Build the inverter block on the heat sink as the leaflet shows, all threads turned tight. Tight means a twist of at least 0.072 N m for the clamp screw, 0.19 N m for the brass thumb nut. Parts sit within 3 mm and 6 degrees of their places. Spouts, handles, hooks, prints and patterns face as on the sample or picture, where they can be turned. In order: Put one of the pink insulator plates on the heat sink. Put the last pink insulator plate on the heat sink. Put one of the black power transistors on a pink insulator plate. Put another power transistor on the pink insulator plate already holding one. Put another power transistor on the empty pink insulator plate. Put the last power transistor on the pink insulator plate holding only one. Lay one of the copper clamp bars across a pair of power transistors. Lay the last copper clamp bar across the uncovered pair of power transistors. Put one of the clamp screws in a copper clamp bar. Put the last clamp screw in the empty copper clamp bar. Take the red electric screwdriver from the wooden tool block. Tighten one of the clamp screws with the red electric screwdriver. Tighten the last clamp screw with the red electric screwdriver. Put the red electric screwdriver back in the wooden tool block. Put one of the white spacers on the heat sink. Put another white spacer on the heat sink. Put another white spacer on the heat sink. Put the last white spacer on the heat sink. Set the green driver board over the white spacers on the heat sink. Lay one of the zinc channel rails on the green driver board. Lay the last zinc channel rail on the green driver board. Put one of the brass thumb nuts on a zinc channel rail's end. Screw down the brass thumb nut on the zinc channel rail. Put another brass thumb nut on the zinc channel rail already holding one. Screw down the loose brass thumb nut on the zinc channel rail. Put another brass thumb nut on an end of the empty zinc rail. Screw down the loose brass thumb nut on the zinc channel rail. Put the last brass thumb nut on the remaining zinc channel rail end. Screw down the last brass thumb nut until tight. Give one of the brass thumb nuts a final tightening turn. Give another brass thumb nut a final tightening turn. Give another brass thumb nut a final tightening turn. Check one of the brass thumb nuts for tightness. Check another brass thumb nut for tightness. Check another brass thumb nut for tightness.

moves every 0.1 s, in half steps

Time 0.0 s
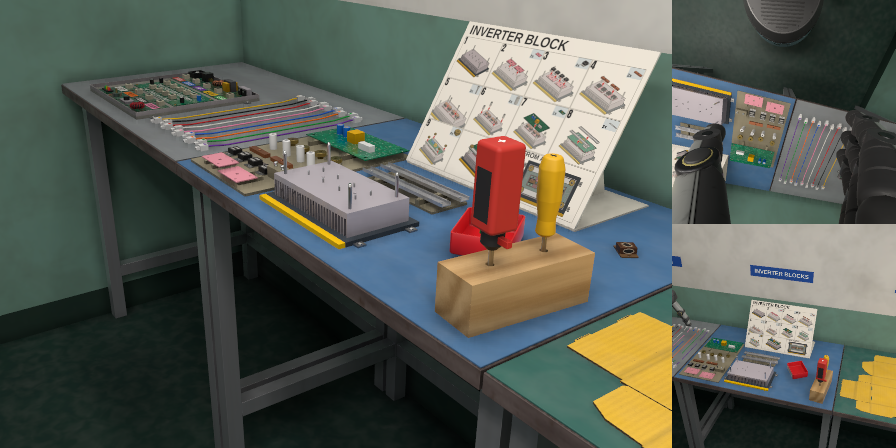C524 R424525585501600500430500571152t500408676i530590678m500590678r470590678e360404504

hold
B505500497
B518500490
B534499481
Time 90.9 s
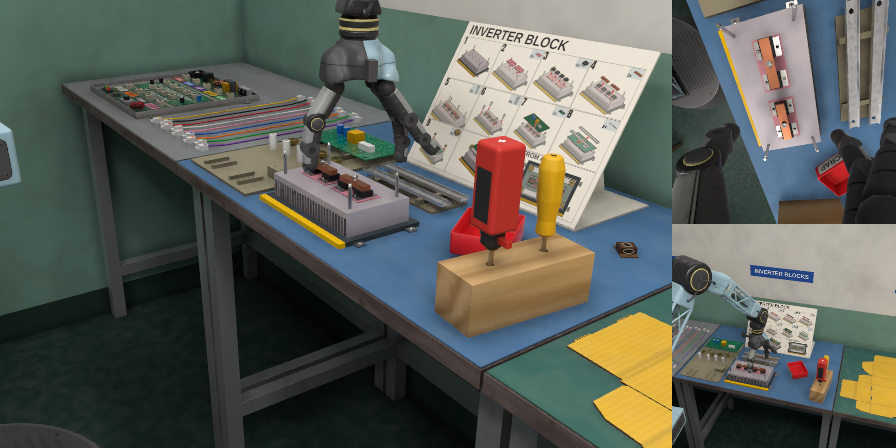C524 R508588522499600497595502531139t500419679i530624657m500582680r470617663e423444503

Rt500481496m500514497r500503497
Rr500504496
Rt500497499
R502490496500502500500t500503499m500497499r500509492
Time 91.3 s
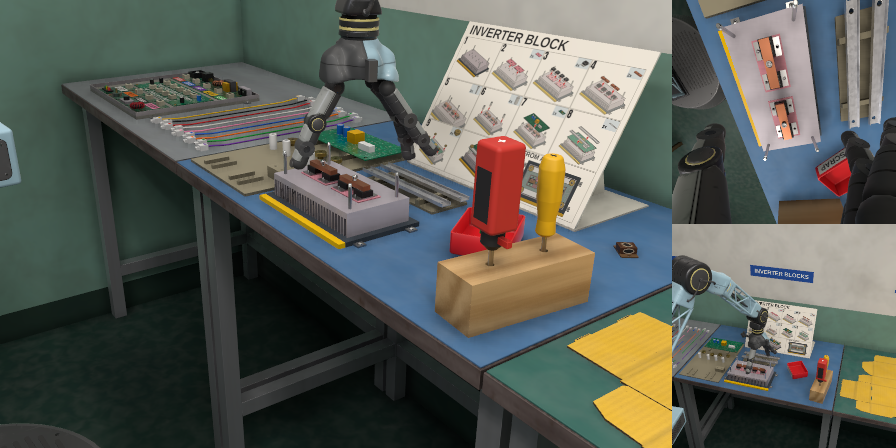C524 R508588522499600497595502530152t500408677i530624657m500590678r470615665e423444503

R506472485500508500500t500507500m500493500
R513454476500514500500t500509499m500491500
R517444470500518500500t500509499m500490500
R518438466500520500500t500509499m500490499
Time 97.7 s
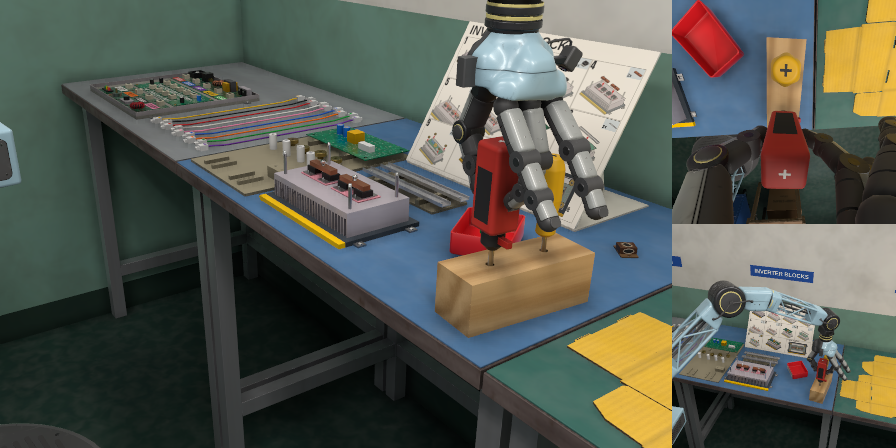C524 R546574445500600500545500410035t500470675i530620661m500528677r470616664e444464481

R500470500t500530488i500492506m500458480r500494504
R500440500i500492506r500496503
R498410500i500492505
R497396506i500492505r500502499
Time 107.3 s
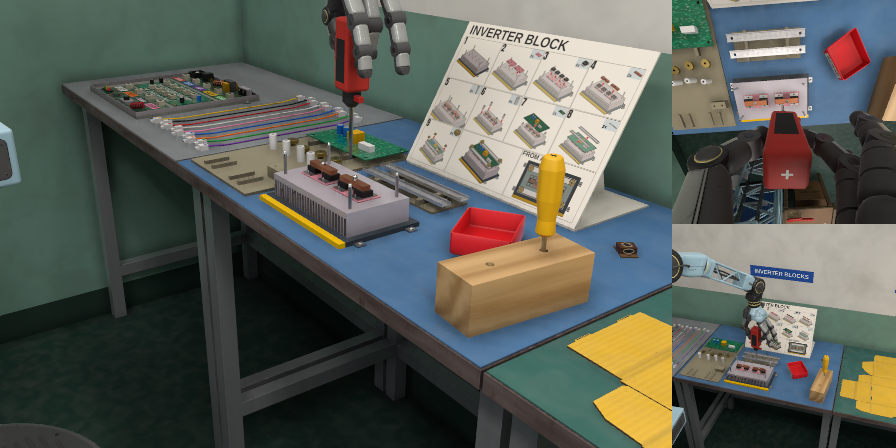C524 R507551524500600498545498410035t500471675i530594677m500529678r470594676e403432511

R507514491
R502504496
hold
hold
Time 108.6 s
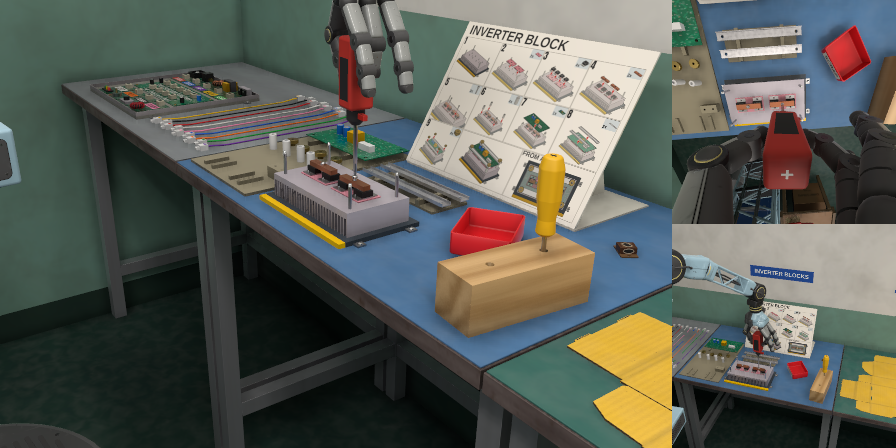C524 R507557522502600497544497410035t500471675i530594677m500529678r470594676e405433512

R498510500
R498512500
hold
hold
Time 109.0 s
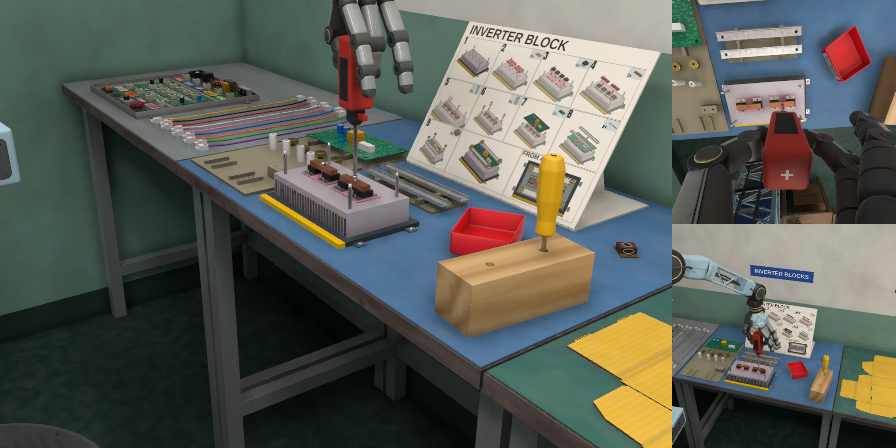C524 R507557522502600497544497410034t500471675i530594677m500529677r470594676e405433512

hold
hold
hold
hold
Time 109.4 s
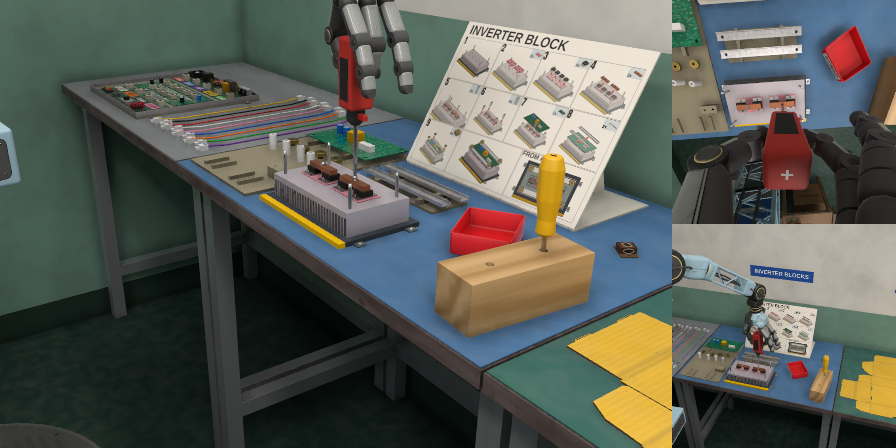C524 R507557522502600497544497411034t500471675i530594677m500529677r470594676e405433512

Rt500527490
hold
hold
R500510500
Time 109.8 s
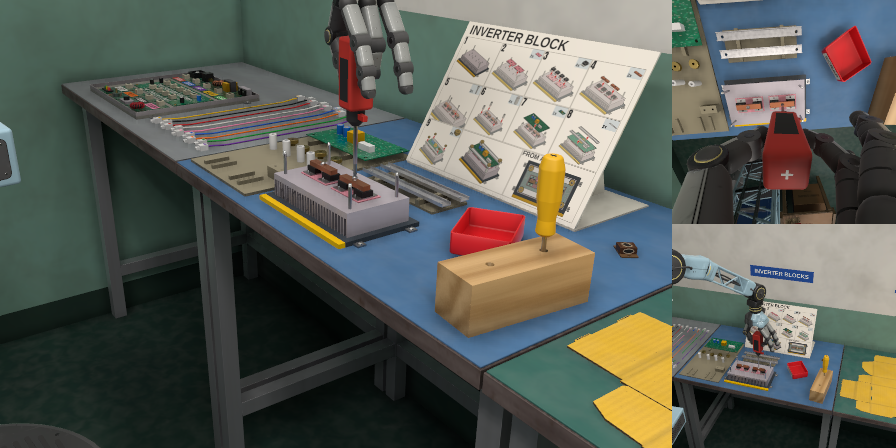C524 R507557522502600497544497411034t500471675i530594677m500529677r470594676e405433512

hold
hold
R498510498
hold
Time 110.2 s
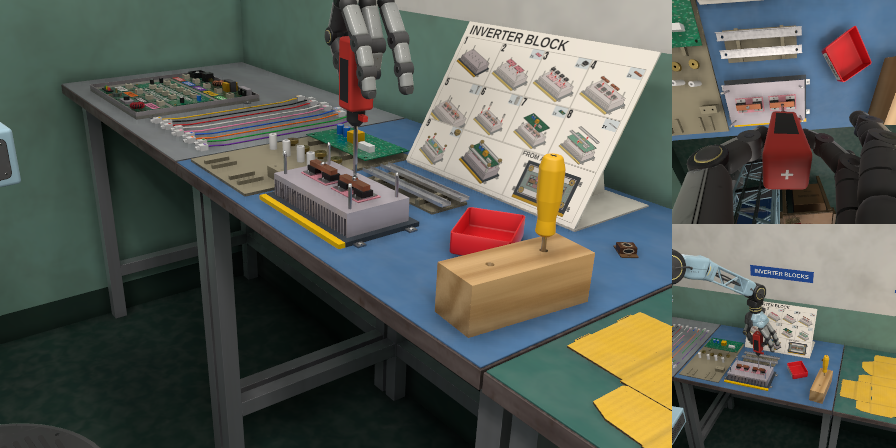C524 R507557522502600497544497411034t500471675i530594677m500529677r470594676e405433512

hold
R500510500
hold
hold
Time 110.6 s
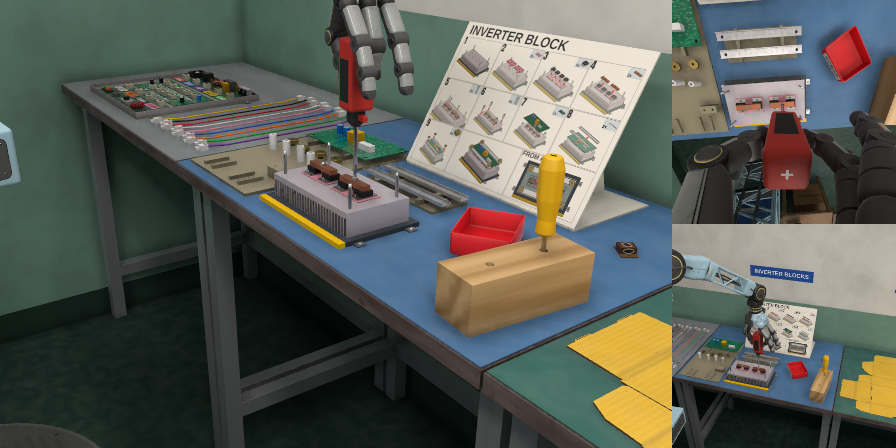C524 R507557522502600497544497410034t500471675i530594677m500529677r470594676e405433512

R498510500
hold
hold
hold
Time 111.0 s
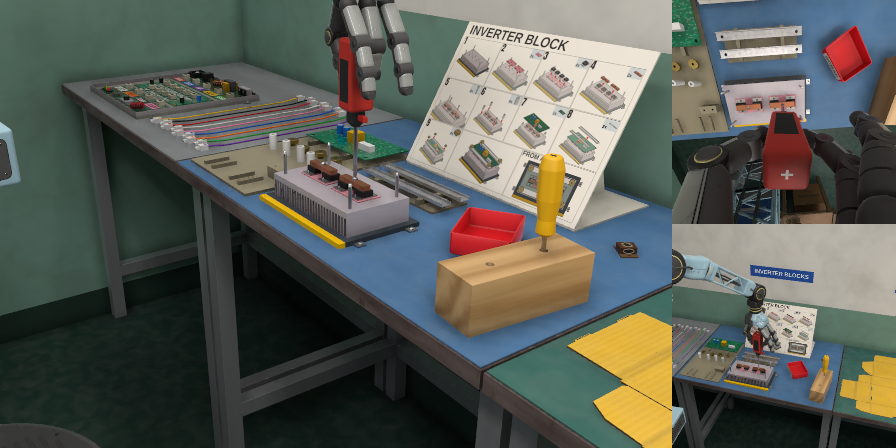C524 R507558522502600497544497410034t500471675i530594677m500529677r470594676e405433512

hold
hold
hold
R500510500
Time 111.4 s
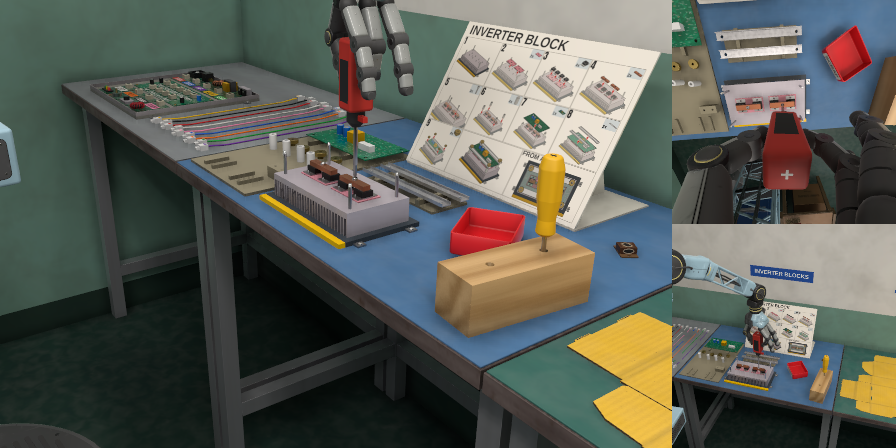C524 R507558522502600497544497410034t500471675i530594677m500529677r470594676e405433512

hold
hold
R498510498
hold
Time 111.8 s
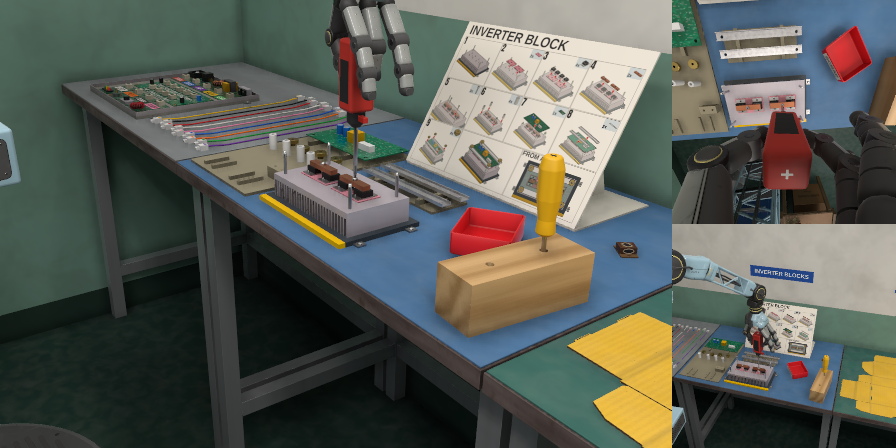C524 R507558522502600497544497411034t500471675i530594677m500529677r470594676e406433512

hold
hold
hold
hold
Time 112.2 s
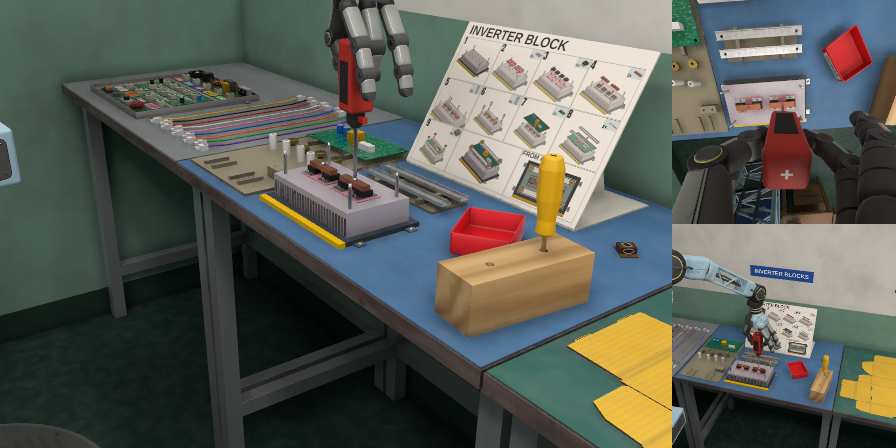C524 R507558522502600497545497411035t500471675i530594677m500529677r470594676e406433512

R500508500
hold
hold
hold
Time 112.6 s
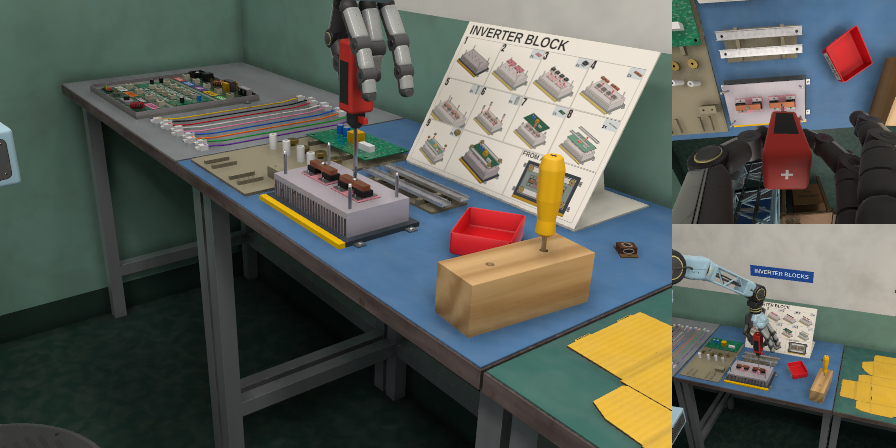C524 R507558522502600497545497411035t500471675i530594677m500529677r470594676e406433512

hold
R498508500
hold
hold
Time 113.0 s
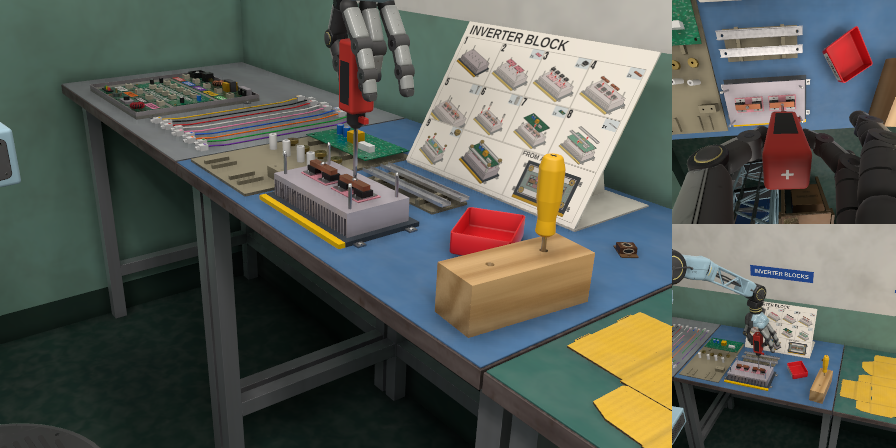C524 R507558522502600497546497411035t500471675i530594677m500529677r470594676e406433512

hold
hold
R498504500498496500500
R498500500498488500500
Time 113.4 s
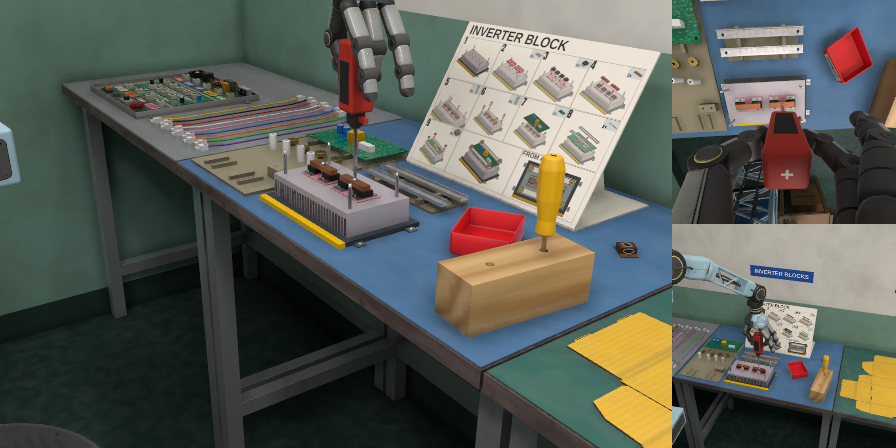C524 R507558522502600497548496412035t500471675i530594677m500529677r470594676e406433512

R500498500500490500500
R500496500
R500484498
R501472494
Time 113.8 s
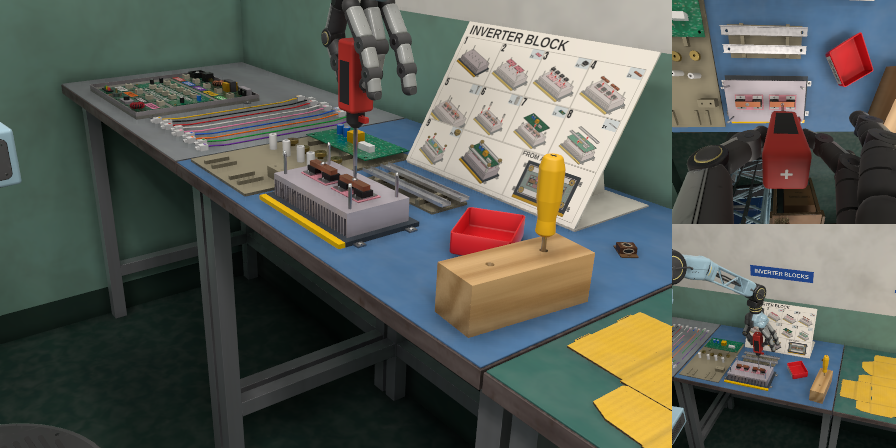C524 R507557522502600497552497414035t500470675i530594677m500528677r470594676e405433511

R511470476
R525476455
R540486427500502500500
R547494404500504500500
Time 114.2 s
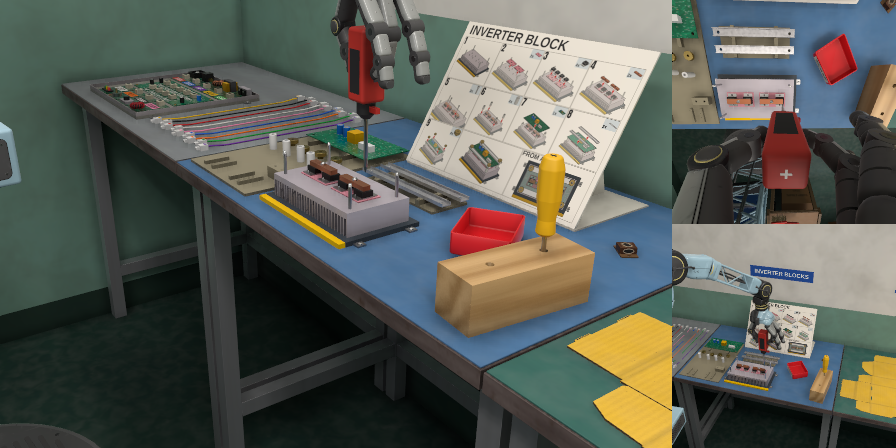C524 R511552515502600497552496414035t500470675i530594677m500528677r470594676e407433508

R554498395500504500500
R554500395500504500500
R554498395
R554498393500504500500
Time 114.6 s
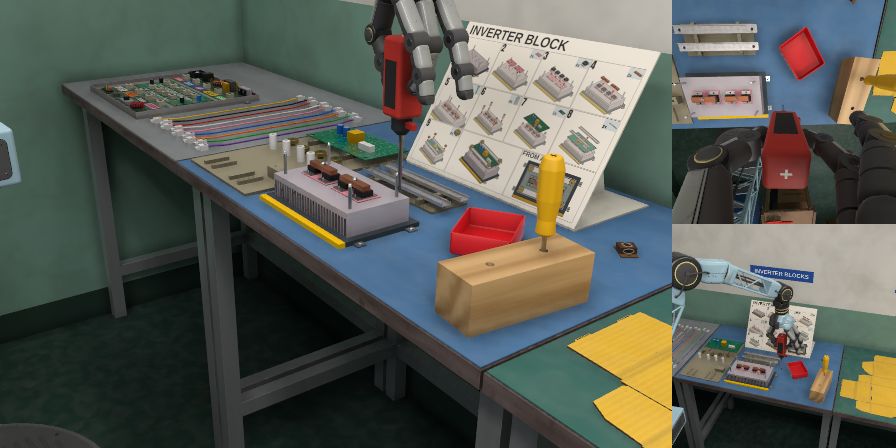C524 R524552490502600497549497413035t500470675i530594677m500528677r470594676e417439502

R554498395
R554500395498504500500e551536456
R554498395
R554498395500504498500
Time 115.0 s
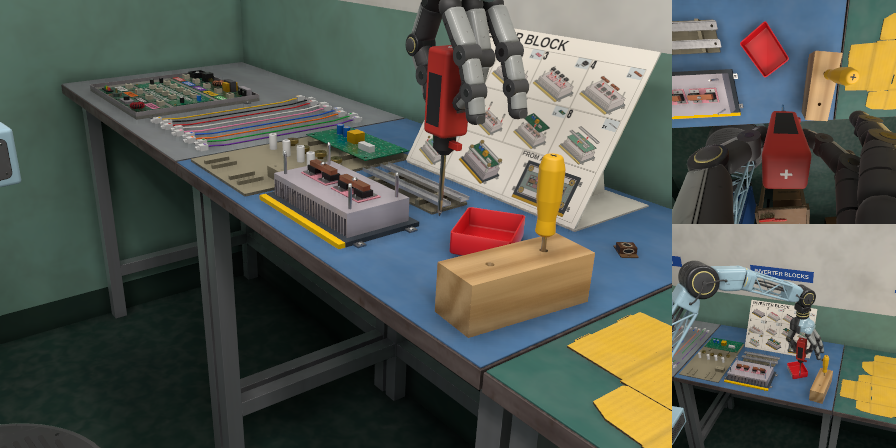C524 R536552468500600497547497412035t500470675i530594677m500528677r470594676e428447493

R552498399500504498500
R545500406
R534510431498502500500
R521518459
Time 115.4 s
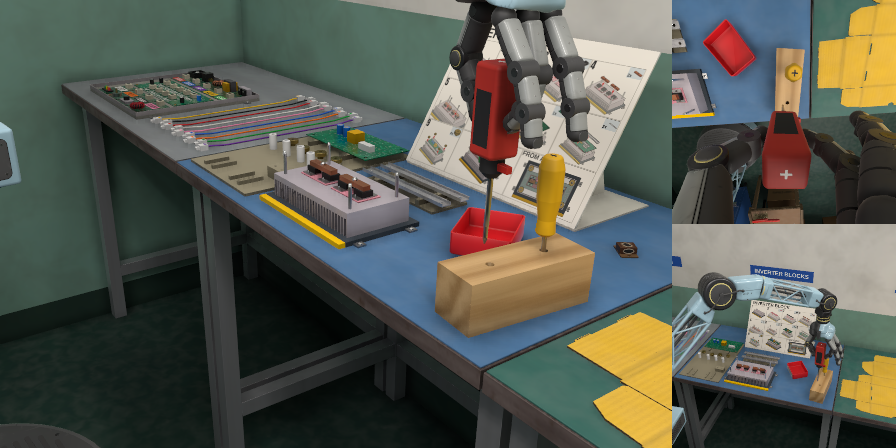C524 R545553449500600497545497411035t500470675i530594677m500528677r470594676e438457484

R509514487
hold
hold
hold
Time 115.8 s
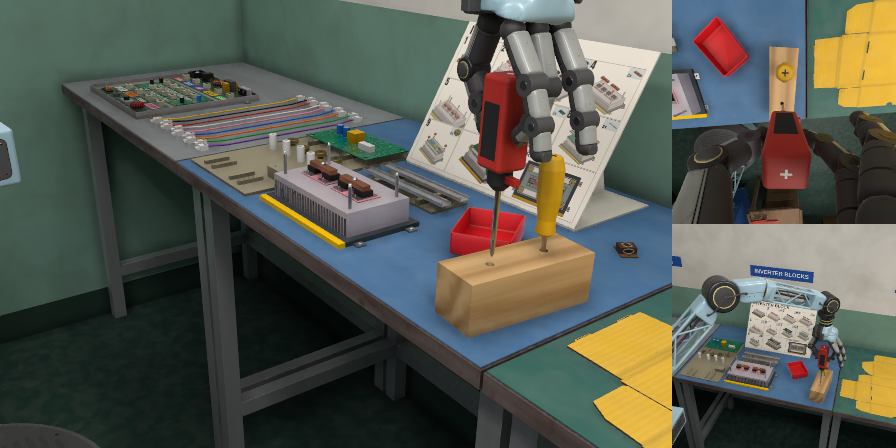C524 R547555446500600496544497410035t500470675i530594677m500528677r470594676e440458483

R500498500
hold
R500502500
R500510500502500500500
R500518500
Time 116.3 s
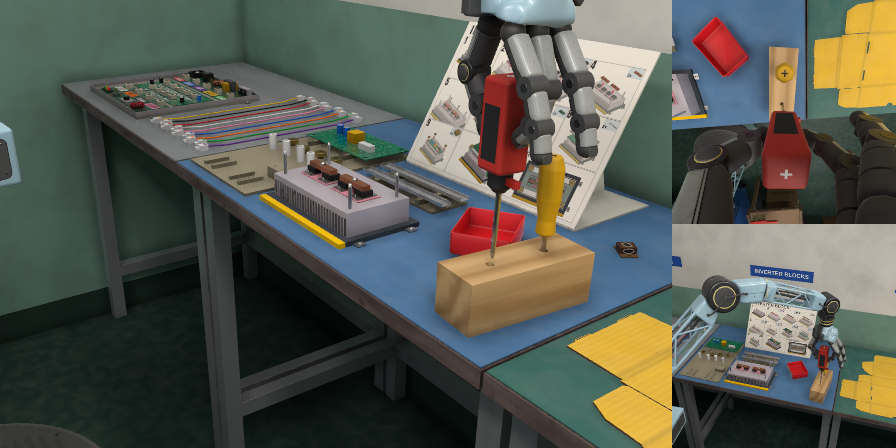C524 R547556446500600497544497410035t500470675i530594677m500528677r470594676e440459482

R498520498
R498518500
R498518500
R500526500
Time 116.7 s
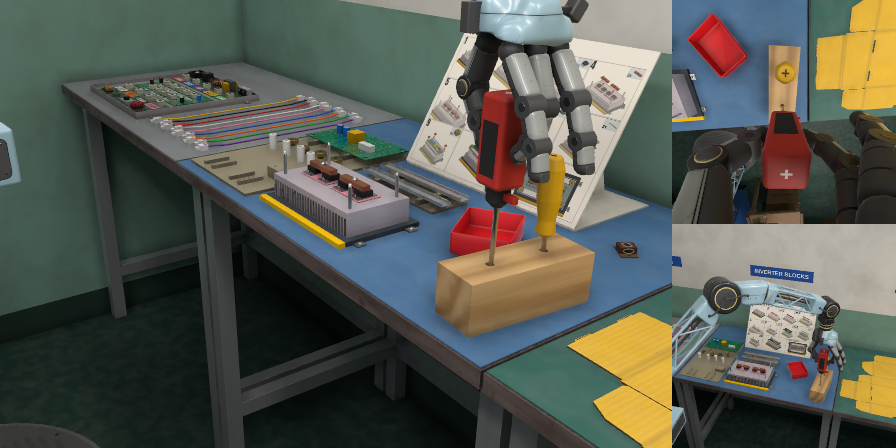C524 R547561446500600497544497410035t500470675i530594677m500528677r470594676e441460482

R500536500
R500542500
R498544500
R498538500
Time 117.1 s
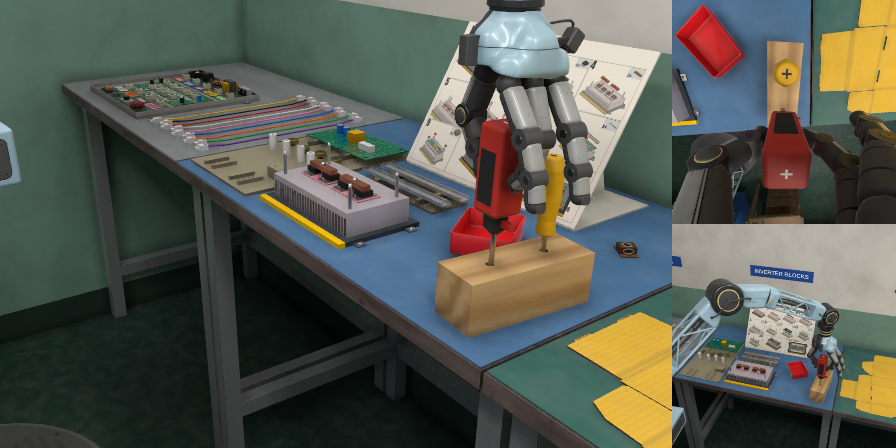C524 R547570446500600497545497411035t500470675i530594677m500528677r470594676e443462482

R500526500
R500514500
hold
hold
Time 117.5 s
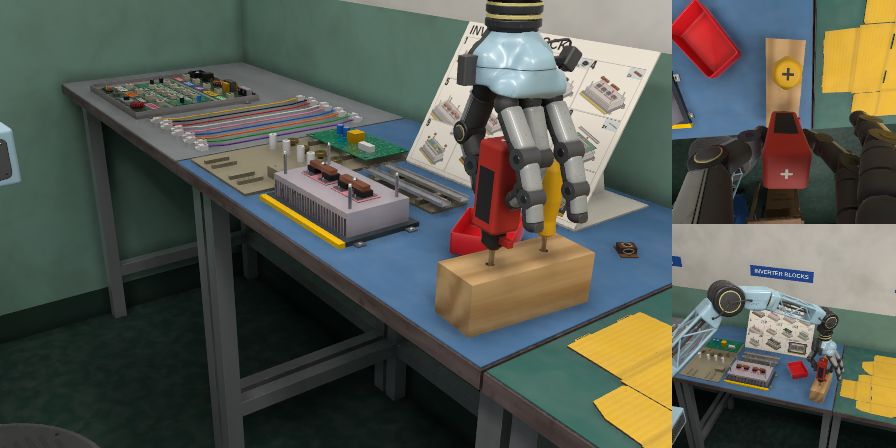C524 R547574446500600497545497410035t500470675i530594677m500528677r470594676e444464482

hold
R500502500t500514496m500476491
Rt500500501m500499500
Rt500499500m500501500
hold
Rt500500499
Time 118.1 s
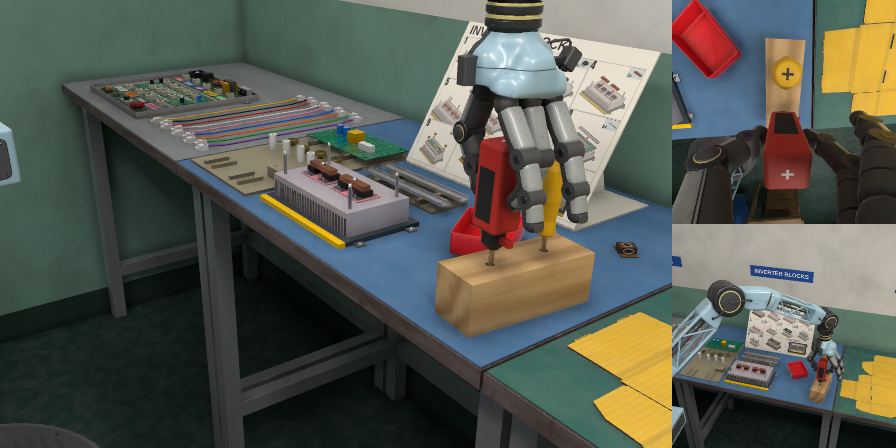C524 R547574446500600497545497410039t500468676i530594677m500531678r470594676e444464482

Rt500499500i500502499m500500499r500502499
Rt500495500i500504498m500504500r500504498
Rt500491500i500516491m500507500r500517491
Ri500517491m500507500r500520489
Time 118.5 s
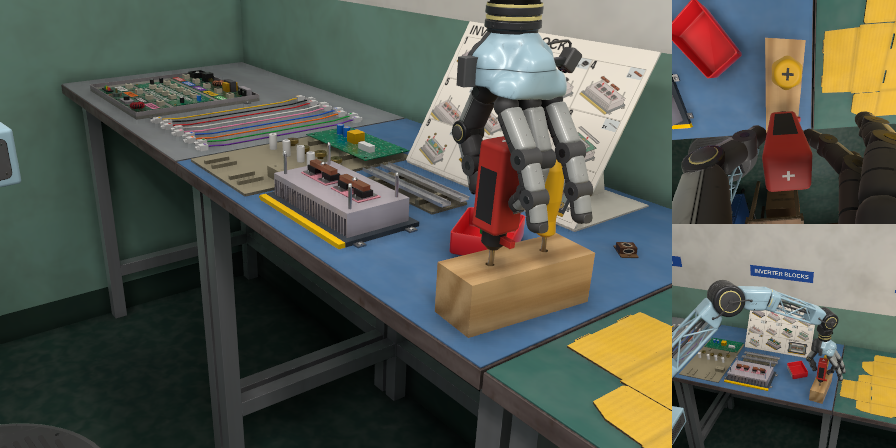C524 R547575446500600497544497410047t500464676i530600674m500534678r470600673e444464482

Rt500496500i500516490m500504500r500516490
Ri500515489r500513490
Ri500511491r500510492
R500484500i500508493
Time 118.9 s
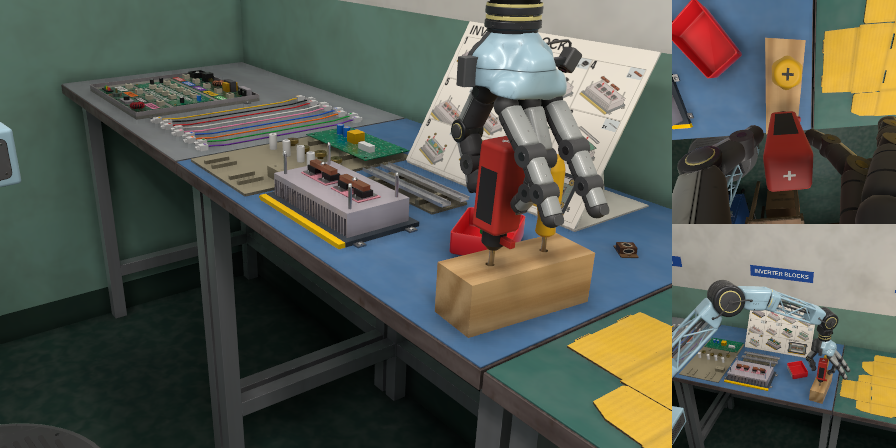C524 R547574446500600497544497410054t500460676i530622660m500538678r470621659e444464482

R500456500r500504497
R500426500i500502498r500502498
R498402502
R489412525500496500500
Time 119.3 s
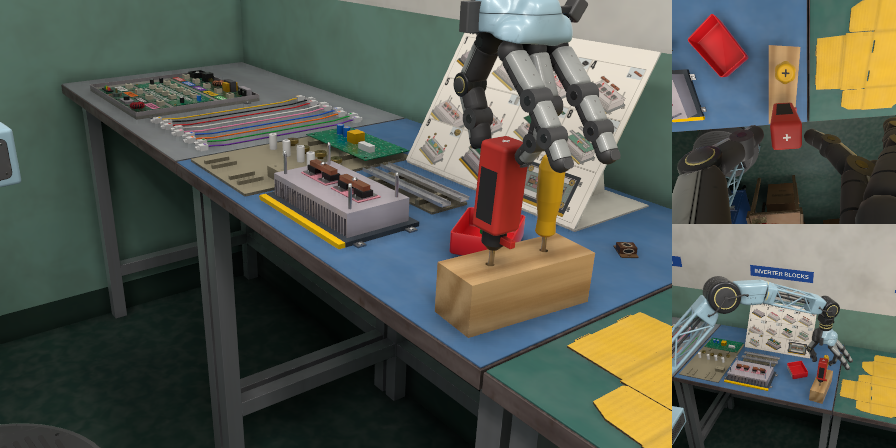C524 R547558446501600497545497411054t500460676i530624657m500538678r470624657e441459483

R472450568500488500500
R460484600500484500500
R455496610500482500500m500499500
R453498608500480500500
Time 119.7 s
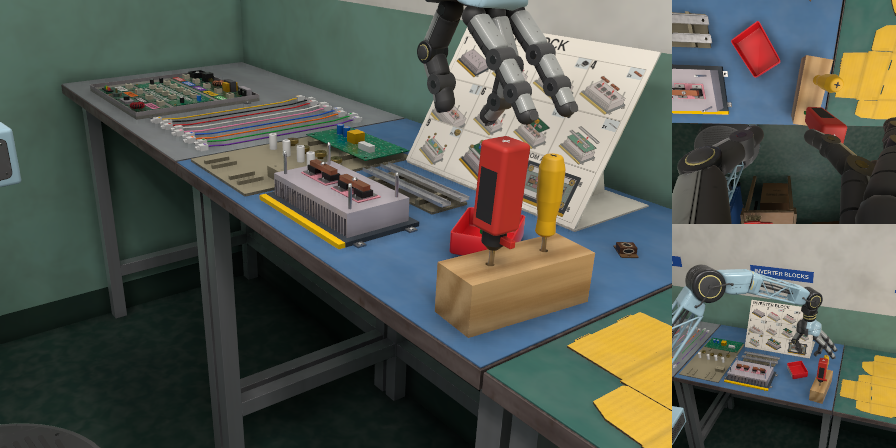C524 R538554467502600497555497417054t500460676i530624657m500538678r470624657e431449491

R453500608500480500500e452460534
R455500608500482500500
R455498608502482500500
R455498608502482500500
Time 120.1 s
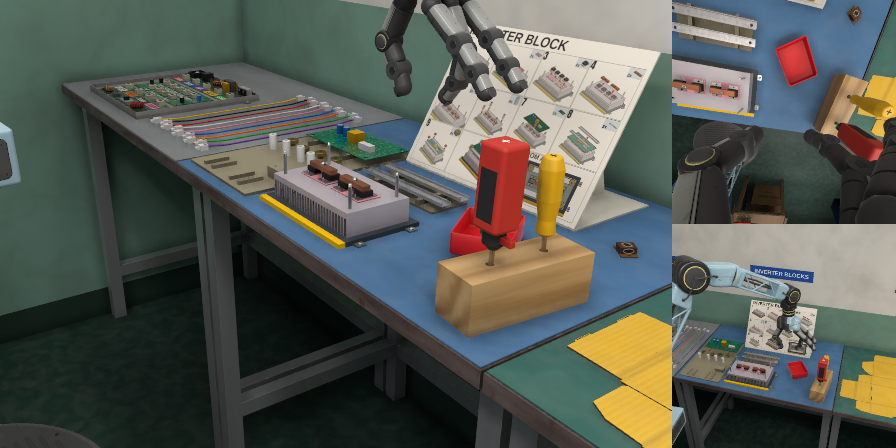C524 R528554490503600498566496425054t500460676i530624657m500537678r470624657e421441499

R453500608500480500500
R455500608500480500500
R455500608500482500500
R455500608502482500500
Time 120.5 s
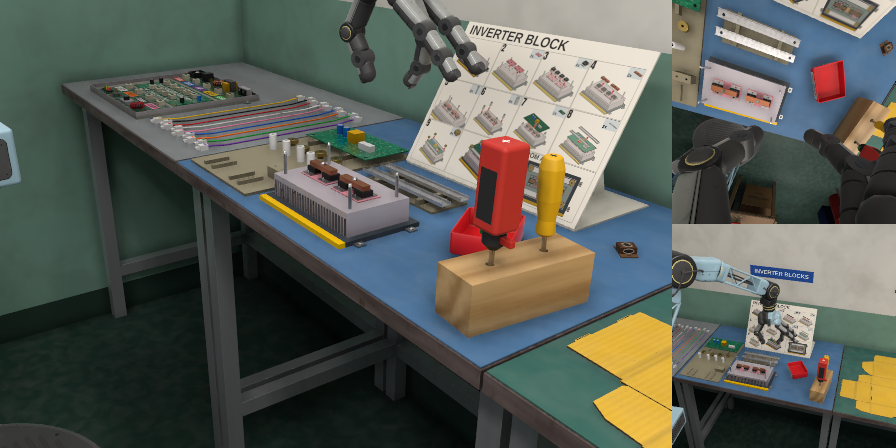C524 R518554513504600498576495435054t500460676i530624657m500537678r470624657e412436506

R455500608502482500500
R455500608500480500500
R455498608500480498500
R454500606500482498500
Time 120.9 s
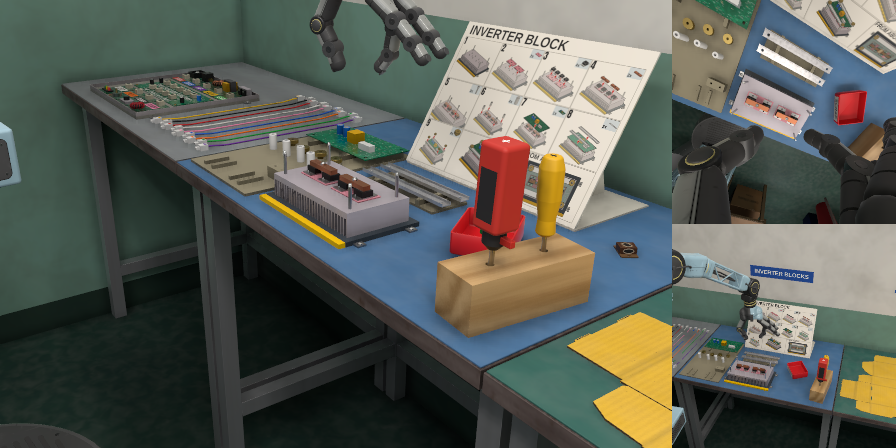C524 R508554537506600498585494447054t500460676i530624657m500537678r470624657e405433512

R454498606500482500500
R455500608500480500500
R455500608500482500500
R452500606500482500500e486498522
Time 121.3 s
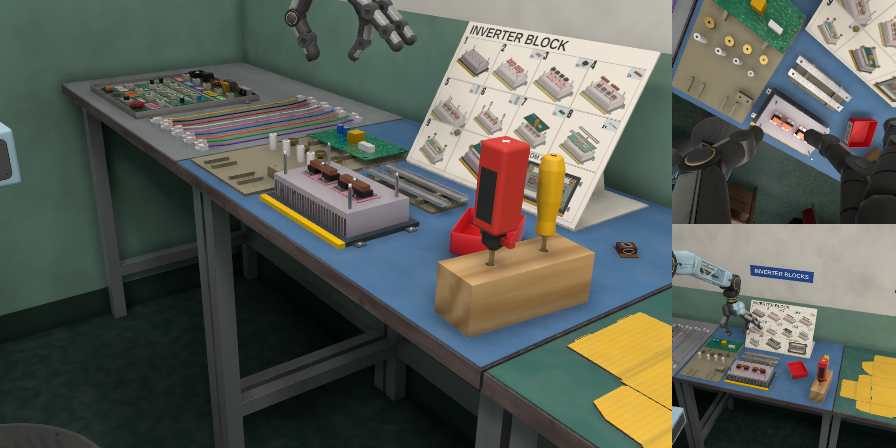C524 R498554560507600498591493459054t500460676i530624657m500537678r470624657e400432518

R455500608500480498500
R455500608500480498500
R455500608502482500500
R458514600502484500500
